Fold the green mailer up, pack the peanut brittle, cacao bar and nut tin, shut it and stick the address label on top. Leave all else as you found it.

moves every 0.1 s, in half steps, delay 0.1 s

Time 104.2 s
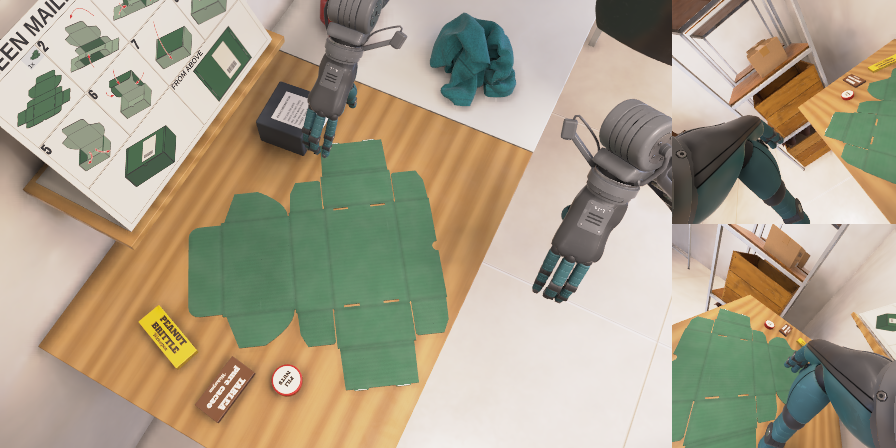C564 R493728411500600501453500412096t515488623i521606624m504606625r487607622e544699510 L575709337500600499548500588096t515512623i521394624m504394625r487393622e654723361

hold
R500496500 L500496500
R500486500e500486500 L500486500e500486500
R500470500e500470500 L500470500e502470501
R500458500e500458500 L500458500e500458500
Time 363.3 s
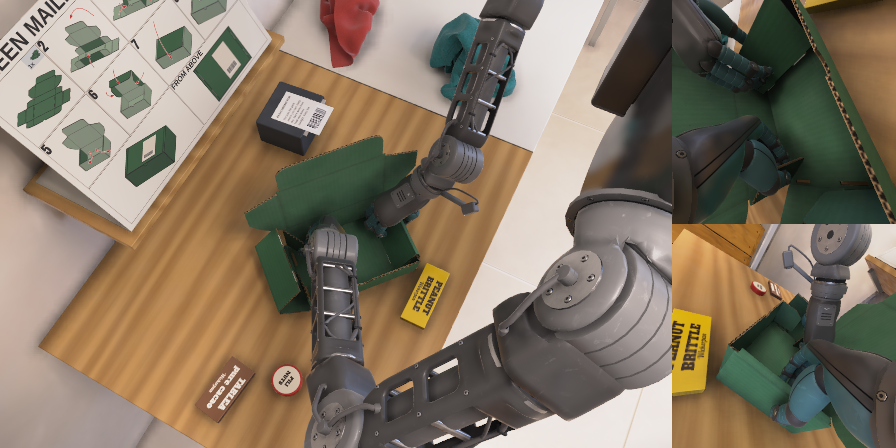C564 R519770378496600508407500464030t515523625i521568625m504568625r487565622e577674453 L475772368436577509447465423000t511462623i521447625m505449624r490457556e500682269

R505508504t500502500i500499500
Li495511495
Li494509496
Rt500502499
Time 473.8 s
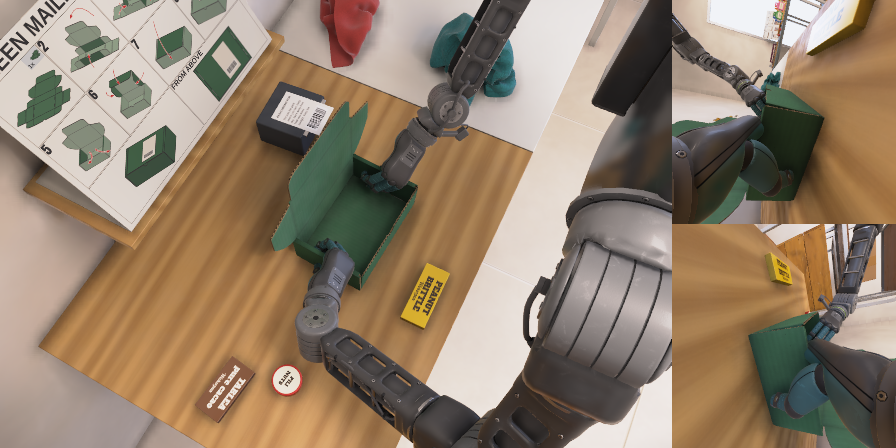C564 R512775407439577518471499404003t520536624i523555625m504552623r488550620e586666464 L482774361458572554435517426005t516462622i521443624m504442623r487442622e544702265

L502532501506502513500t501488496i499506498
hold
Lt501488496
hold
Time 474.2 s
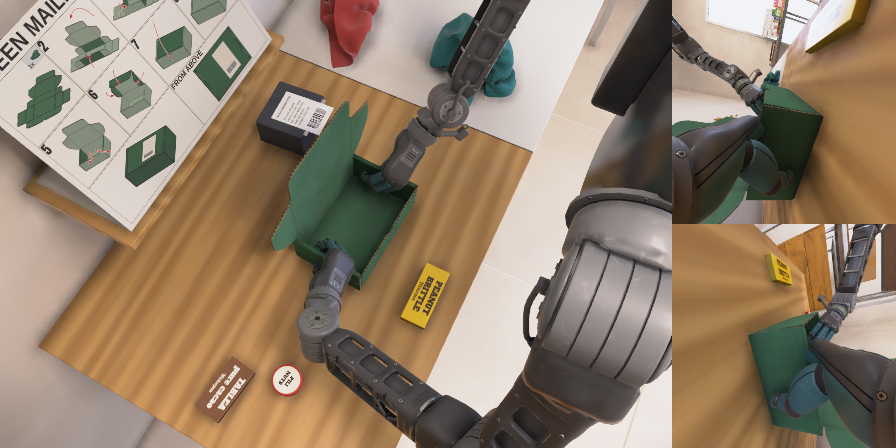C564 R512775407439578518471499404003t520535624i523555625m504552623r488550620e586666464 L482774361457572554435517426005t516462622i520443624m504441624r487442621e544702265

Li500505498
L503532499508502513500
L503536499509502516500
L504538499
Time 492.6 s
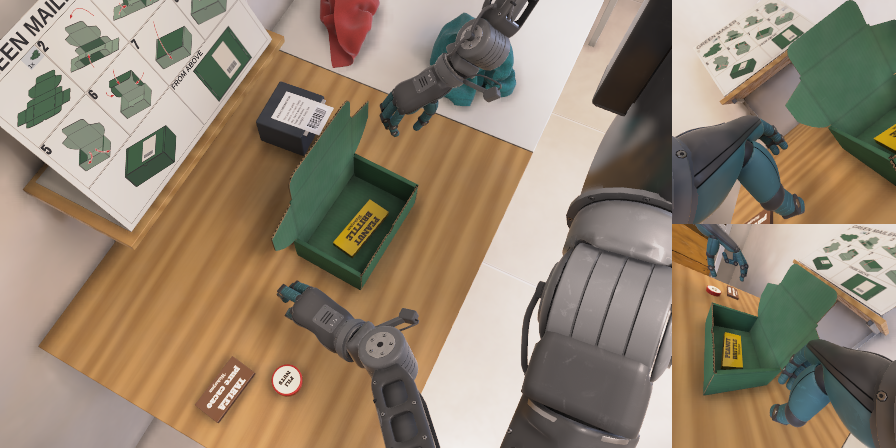C564 R527748421486599497405486474031t515524624i521570625m504570625r487570622e605644478 L478748329467592523571540443071t515496624i524410626m506410625r490460566e529668226

L498500499
L497498501
L494496504503500503500
L492494506507500504500
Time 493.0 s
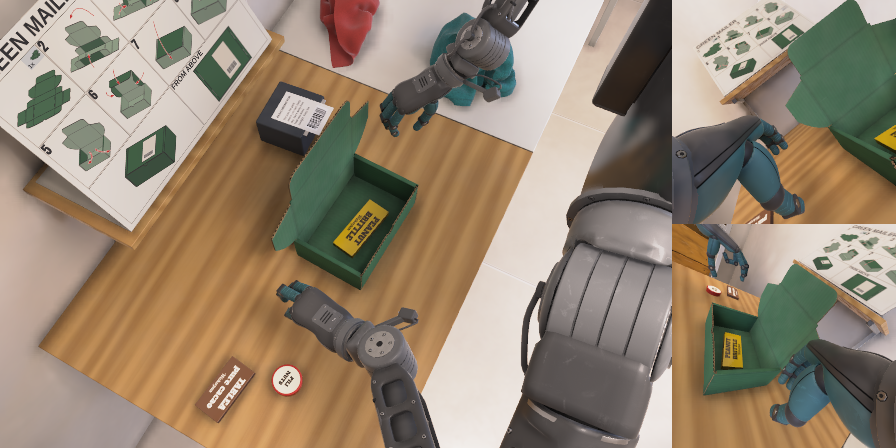C564 R527748421486599497405486474031t515524624i521570625m504570625r487570622e605644478 L478747329467592522571540443071t515496624i524410626m506410625r490460566e529669226

L491490508509502503500
L488486511511504504500e494496500
L485484514514506507500e489496501
L484484516517508506500e491498501
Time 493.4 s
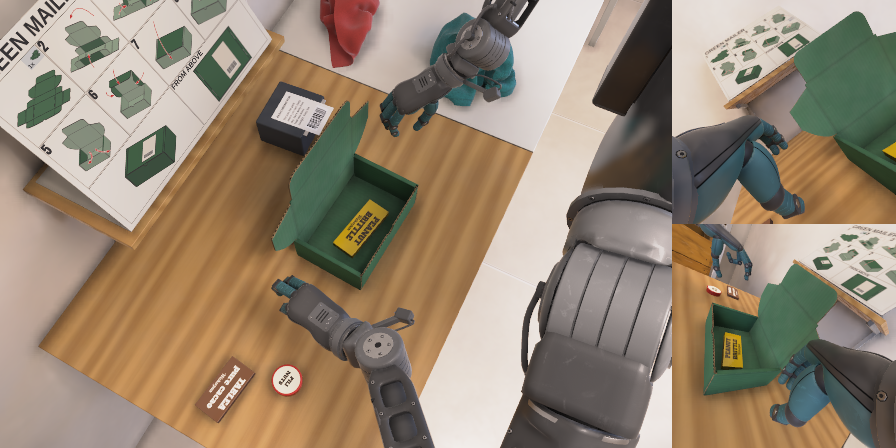C564 R527748421486599497405486474031t515524624i521570625m504570625r487570622e605644478 L476745331464589529569546444071t515496624i524410626m506410625r490460566e529669227

L487484514518510504500e493498502
L489484515516512503500e493496502
L492486516516514501500e491496501
L497490516515516499500e491498501
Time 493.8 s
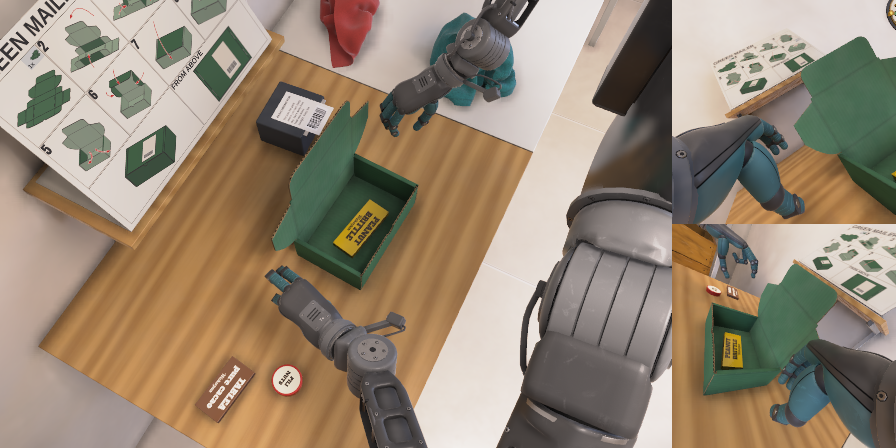C564 R527748421486599497405486474031t515524624i521570625m504570625r487570622e605644478 L473741336465583544563556446071t515496624i524410626m506410625r490460566e527668227

L498496512513518498500e491498501
L499500508510520495500e489496502
L501508503505520491500e489494502
L501514498499518489500e489494502
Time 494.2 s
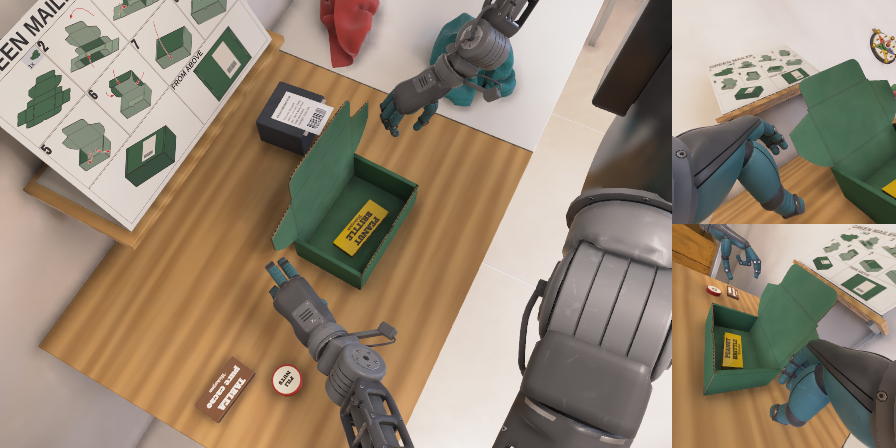C564 R527748421486599497405486474031t515524624i521570625m504570625r487570622e605644478 L473740338474580555557559442071t515496624i524410626m506410625r490460566e525667227

L501522492496516488500e489494502
L499528485492514487500e489494501
L493532477488510485500e489494501
L487534470484506484500e489494501
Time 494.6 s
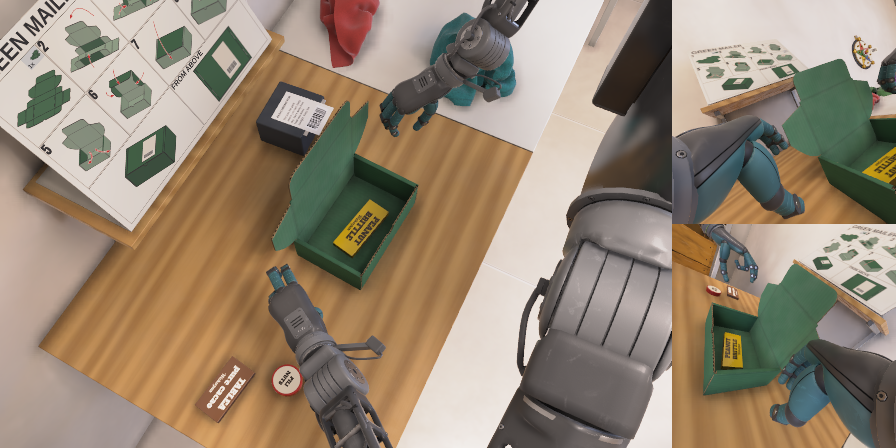C564 R527748421486599497405486474031t515524624i521570625m504570625r487570622e605644478 L473746336487584553555551433071t515496624i524410626m506410625r490460566e523666228

L479536461482502485500e489492501
L472536457479498487500e489492501
L467536453478492490500
L462532451479488493500
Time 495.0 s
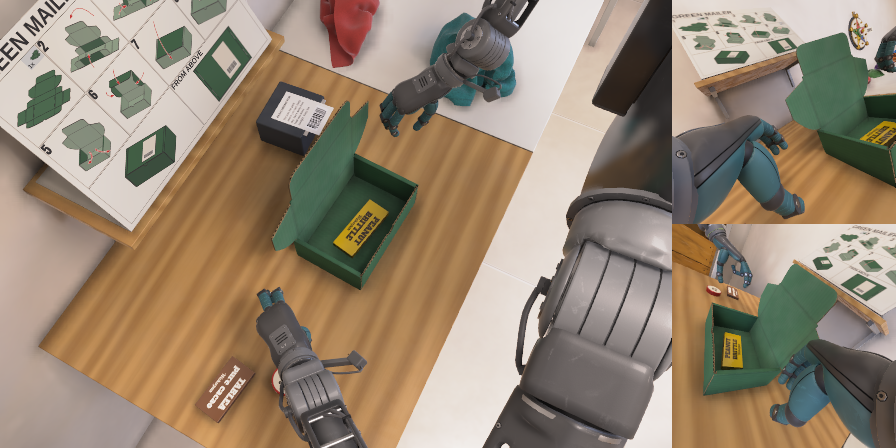C564 R527748421486599497405486474031t515524624i521570625m504570625r487570622e605644478 L469754327496591540559535427071t515496624i524410626m506410625r490460566e520665228

L461528448479486495500
L455522447480484497500e491492501
L454516450483482501500e489492501
L447512450484480503500e491494501
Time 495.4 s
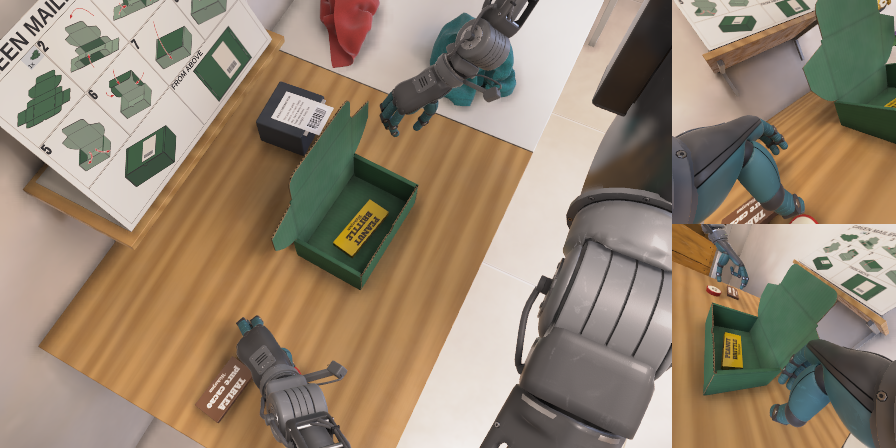C564 R527748421486599497405486474031t515524624i521570625m504570625r487570622e605644478 L460760316495596526567523429071t515496624i524410626m506410625r490460566e519664228

L450508453488482504500e494494500
L457502460490484505500e496496501
L461500466492484506500e497498501
L466500469494486506500e497498501
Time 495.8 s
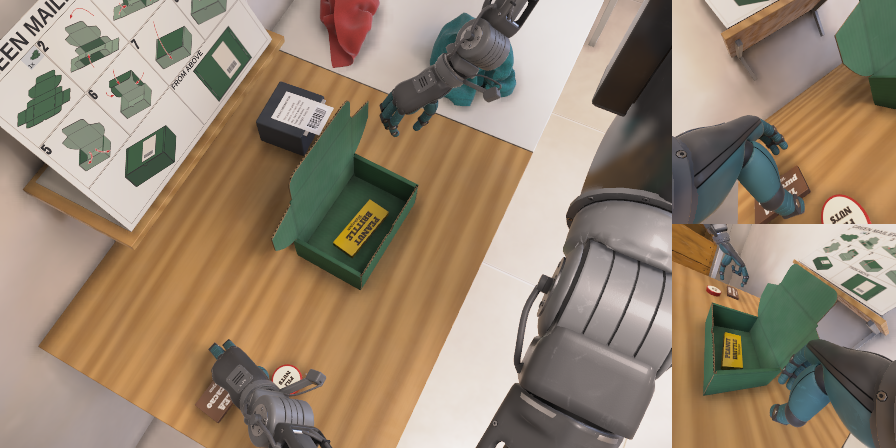C564 R527748421486599497405486474031t515524624i521570625m504570625r487570622e605644478 L449761306489598517575519437071t515496624i524410626m506410625r490460566e517662228

L472498476496488507500e496498501
L479496482496492505500e498498499
L485496489497494503500e500500500
L490498492
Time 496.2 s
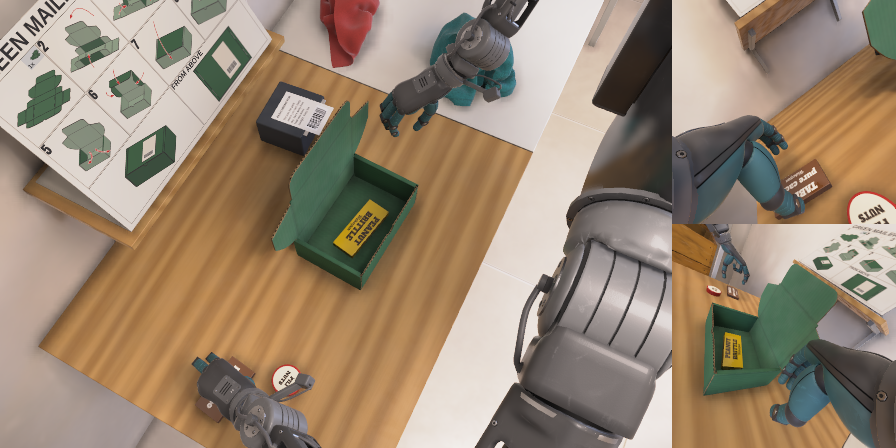C564 R527748421486599497405486474031t515524624i521570625m504570625r487570622e605644478 L443760301484598513579521443071t515496624i524410626m506410625r490460566e517662228

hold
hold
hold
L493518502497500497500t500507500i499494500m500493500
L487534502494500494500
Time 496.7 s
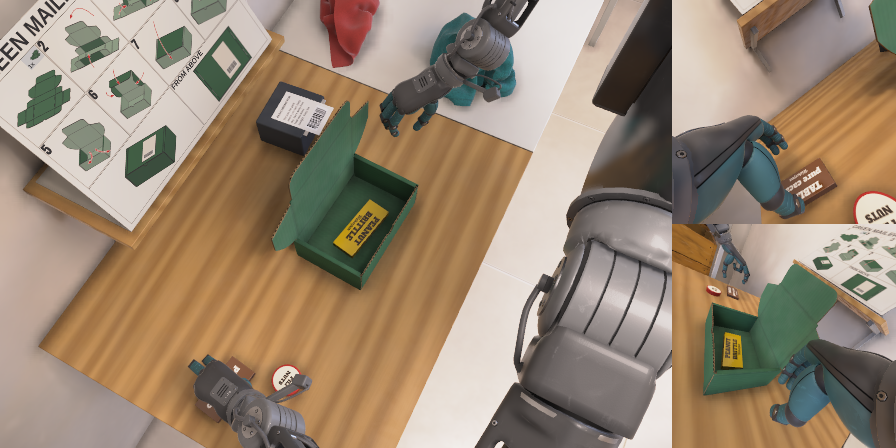C564 R527748421486599497405486474031t515524624i521570625m504570625r487570622e605644478 L442760301483598512580521443071t515496624i524410626m506410625r490460566e516662228

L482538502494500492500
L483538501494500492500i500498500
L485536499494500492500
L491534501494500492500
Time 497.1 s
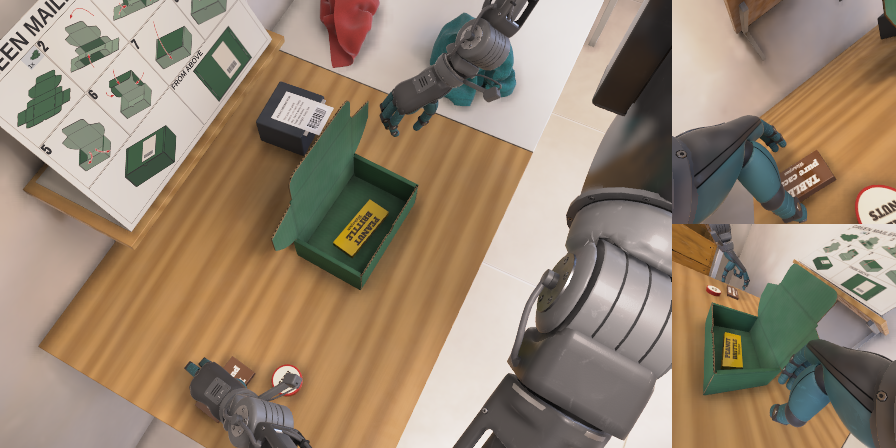C564 R527748421486599497405486474031t515524624i521570625m504570625r487570622e605644478 L439768301489599508581514443084t515503624i523404626m506403625r490460566e511664234

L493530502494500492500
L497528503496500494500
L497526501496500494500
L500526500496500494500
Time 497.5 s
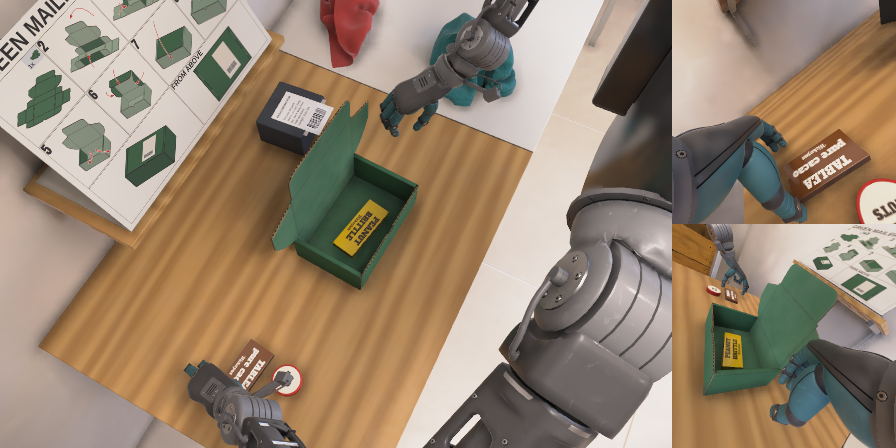C564 R527748421486599497405486474031t515524624i521570625m504570625r487570622e605644478 L437775301494600504581507442085t515503624i523403626m506403625r490460566e506666240

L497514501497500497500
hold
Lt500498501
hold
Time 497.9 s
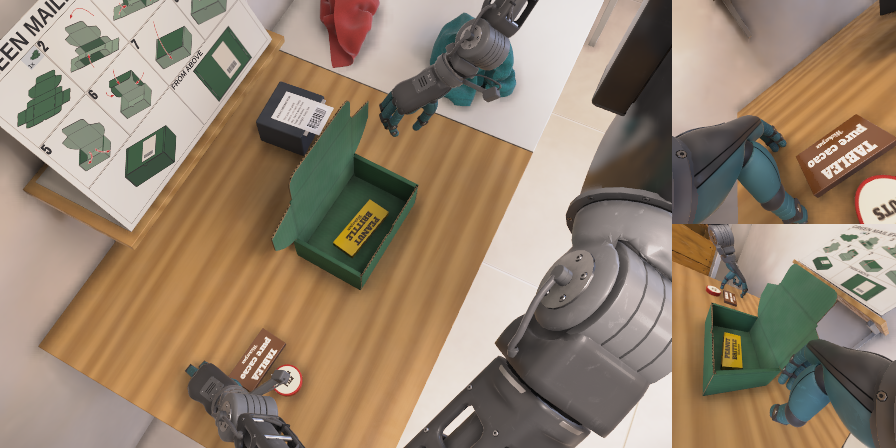C564 R526748421486599497405486474031t515524624i521570625m504570625r487570622e605644478 L437778301497600502581504442086t515505624i523403626m506403625r490460566e503666242

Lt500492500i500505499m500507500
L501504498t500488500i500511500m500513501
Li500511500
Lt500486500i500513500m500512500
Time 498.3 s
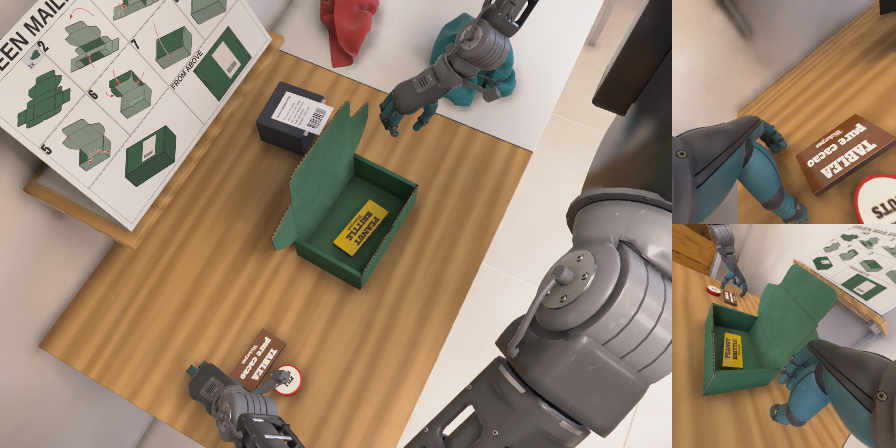C564 R527748421486599497405486474031t515524624i521570625m504570625r487570622e605644478 L438778301498600502582503442079t515503624i523409625m506409625r490460566e503665242

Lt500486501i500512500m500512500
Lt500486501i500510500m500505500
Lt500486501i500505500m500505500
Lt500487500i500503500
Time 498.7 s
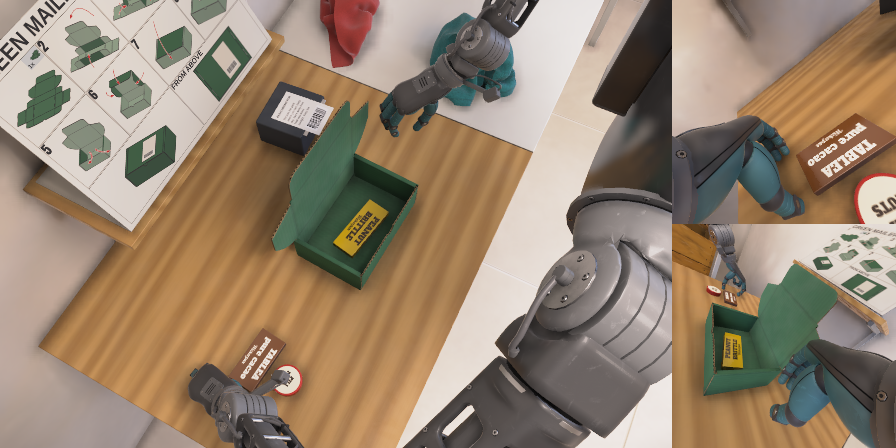C564 R527748421486599497405486474031t515524624i521570625m504570625r487570622e605644478 L438778301498600501582503442058t515496624i523423625m506423626r490460566e503665242

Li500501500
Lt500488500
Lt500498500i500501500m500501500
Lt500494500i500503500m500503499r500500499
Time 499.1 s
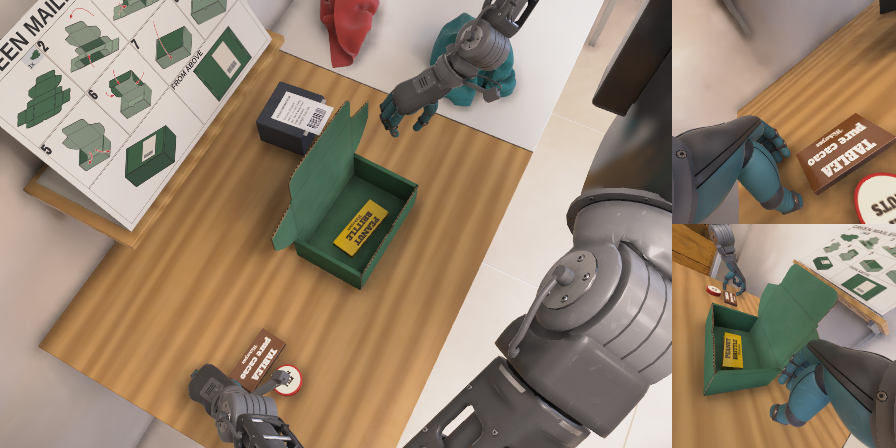C564 R527748421486599497405486474031t515524624i521570625m504570625r487570622e605644478 L438778301498600501582502442051t515491625i523426625m506425626r490460566e502665242

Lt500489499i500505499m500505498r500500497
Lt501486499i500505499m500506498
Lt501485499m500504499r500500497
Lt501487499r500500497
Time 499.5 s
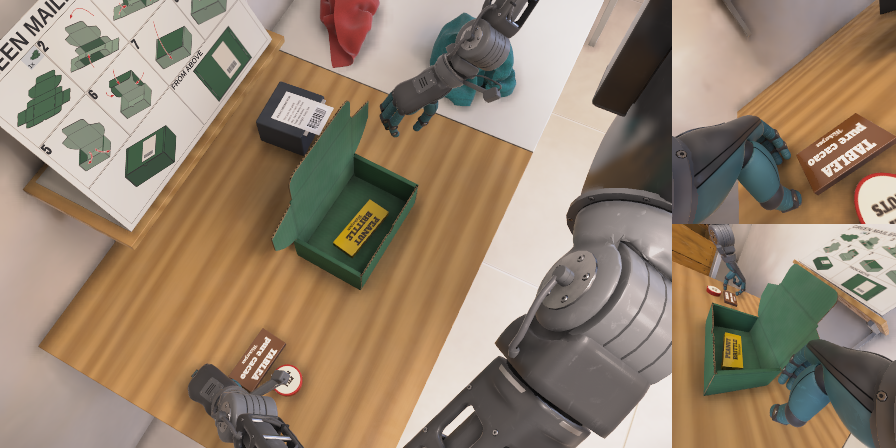C564 R527748421486599497405486474031t515524624i521570625m504570625r487570622e605644478 L438778301498600501582503442041t515487624i523431625m506431624r490460563e502665242

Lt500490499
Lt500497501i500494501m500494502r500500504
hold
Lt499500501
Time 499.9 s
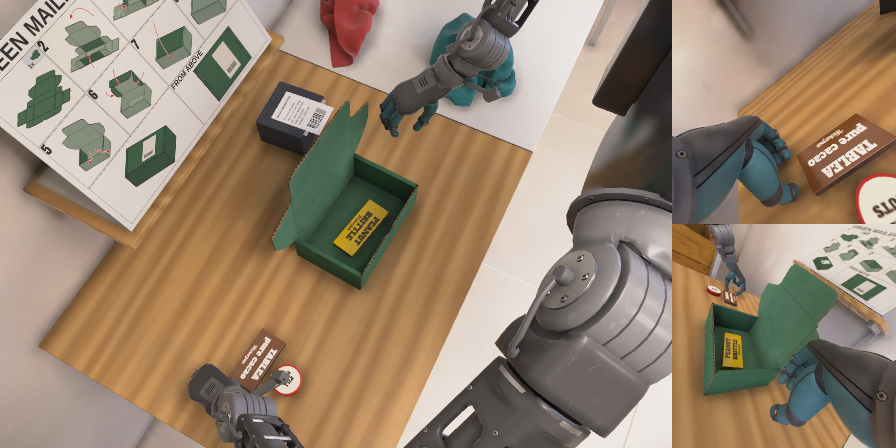C564 R527748421486599497405486474031t515524624i521570625m504570625r487570622e605644478 L437778301497600502581503442036t515481624i523429625m506429625r490460563e503665242

hold
L503504499t499504500i500495500m500494500
L503494499t500515500i500486500m500486500
L503482499t500518500
L500472500t500512500
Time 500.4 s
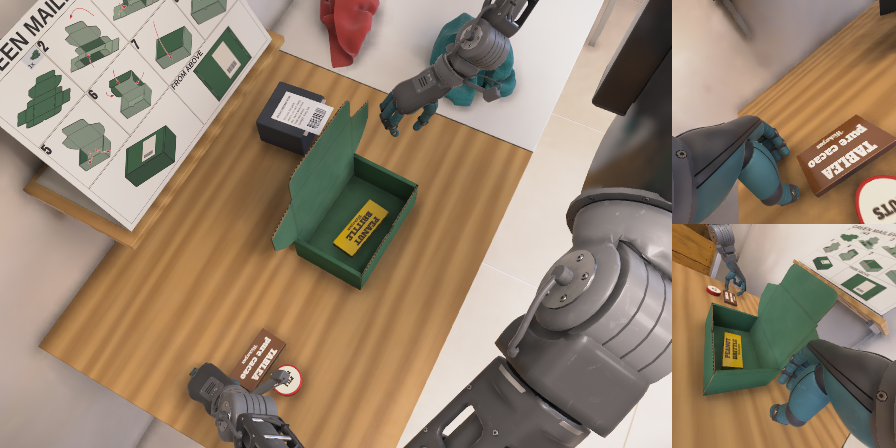C564 R527748421486599497405486474031t515524624i521570625m504570625r487570622e605644478 L438777301497600502581503442049t515485625i523421626m506420626r490460566e503665242

L501472503t500503500
L509474511
L519480524t500498500
L527490532500498500500
